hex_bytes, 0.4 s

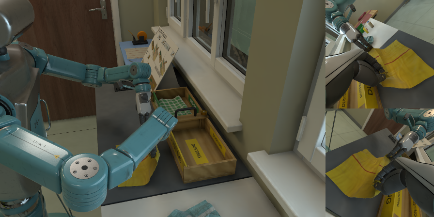R -50 627 748, 0 100 0, -23 0 97, 0, tips 15 43 122, 21 55 124, 4 56 123. L -89 628 913, 0 100 0, -23 0 97, 0, tips 15 -42 122, 20 -56 124, 4 -54 124. Base. Camera 735, -1 51 86, 100 2 0

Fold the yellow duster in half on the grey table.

8A780F83E8007FE82BFFF80080080080080080080080080088E80F8407FF80082AFFF800800800800800800800800800800800800
